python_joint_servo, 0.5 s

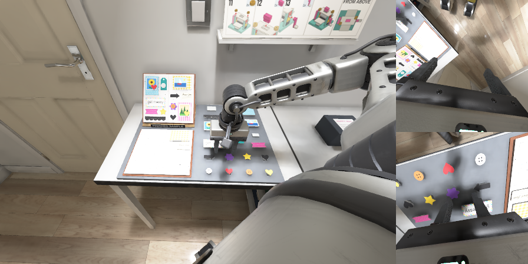R joints 98 76 -122 126 -103 69 -92, 322 -311 852, 0 0 -100, 60 80 0, 46. L joints 144 26 -112 88 -43 98 -124, 388 110 1228, 0 0 -100, 0 100 0, 110. Torso joints 410. Base. Head -35 46. Camera 106 -46 1284, 57 -40 -72, -57 -82 0
right.servo_j([1.713, 1.333, -2.125, 2.191, -1.795, 1.210, -1.607])
right.gripper.move(0.046)
left.servo_j([2.520, 0.454, -1.958, 1.536, -0.748, 1.707, -2.173])
left.gripper.move(0.110)
torso.move(0.410)
base.move(0.000, 0.000, 0.000)
head.move(-0.610, 0.805)

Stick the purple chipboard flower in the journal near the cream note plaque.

right.servo_j([1.688, 1.412, -2.144, 2.237, -1.848, 1.204, -1.627])
